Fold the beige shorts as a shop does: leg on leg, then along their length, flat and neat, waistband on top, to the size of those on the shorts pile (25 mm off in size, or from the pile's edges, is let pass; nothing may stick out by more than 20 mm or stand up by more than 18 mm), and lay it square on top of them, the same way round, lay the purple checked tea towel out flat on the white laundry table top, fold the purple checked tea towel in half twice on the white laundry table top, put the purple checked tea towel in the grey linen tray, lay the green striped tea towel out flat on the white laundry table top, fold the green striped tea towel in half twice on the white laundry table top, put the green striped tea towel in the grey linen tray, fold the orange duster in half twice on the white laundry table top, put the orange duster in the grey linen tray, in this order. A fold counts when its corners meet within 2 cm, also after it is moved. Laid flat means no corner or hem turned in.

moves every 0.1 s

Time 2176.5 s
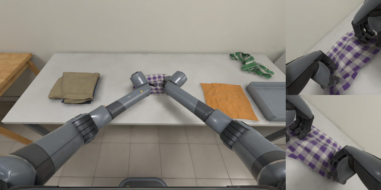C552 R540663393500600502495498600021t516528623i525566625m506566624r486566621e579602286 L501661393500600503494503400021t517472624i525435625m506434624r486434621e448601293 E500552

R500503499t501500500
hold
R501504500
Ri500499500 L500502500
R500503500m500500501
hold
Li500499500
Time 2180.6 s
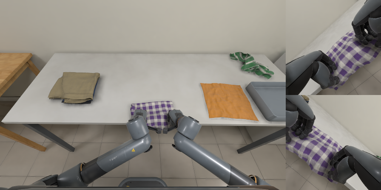C552 R539663328500600503496497600017t517530623i525563625m506563624r486558621e600609235 L501661329500600503494503400021t517472624i525434625m506434625r486434621e426621250 E500552

Rt500498500i500503500m500503501r499508500 L500503496
R501503498 L500502498
Ri500503500m500503501 Lm500500499
Rm500503501
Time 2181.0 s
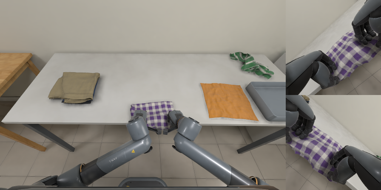C552 R539663327500600502496498600020t517528623i525565624m506565624r486566621e600609234 L501661328500600503494503400021t517472624i525434625m506435624r486434621e426622249 E500552

Ri500502500
Li500501499m500499500
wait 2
Rm500503501 Lm500500501
L500501500
R501496499498500500500 L499495499499501500500
R501488499498499500500t500499500i500502501m500503501r500501500 L497489498t500501500i500499501m500499501
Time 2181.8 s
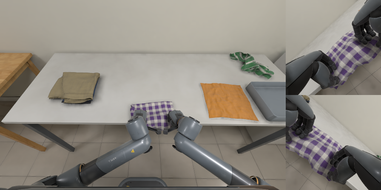C552 R540661327500600501495499600023t517528623i525567624m506568625r486566621e601609234 L501660327500600502493502400021t517472624i525435624m506434625r486434621e425621249 E500552

R502484497501499500500 L495486496501501500500m500499500
R502484494504499500500t500497500i500501500r500502500 L494486493503501500500t500502500i500497501m500498500r500498500
R503489490507499500500t500498500r500502500 L493489489507501500500i500498500
R503493487511500500500t500497500i500501499m500501499r500503500 L492494487511500499500
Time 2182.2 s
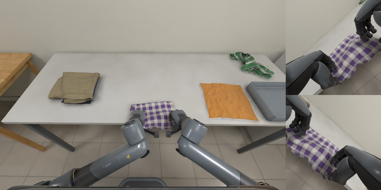C552 R541656324500600509494491599026t517526623i525568625m506568625r486568621e603607230 L498655324501600510492510401025t517474624i525432625m506432625r486432621e422621246 E500552

R503497484513500501500i500502500 L492497484513500499500t500503500i500498500m500497500r500497500
R502498483513500501500t500498500i500502500m500502499r500502500 L492498483513500499500t500501500i500499500m500499500r500499500
R502498483513500501500t500497500i500503500m500503500r500503500e496492465 L492499483513500499500t500504500i500496500m500496500r500497500
R502499483513500501500e494491464 L493499484513500499500t500501500i500499500m500499500r500499500
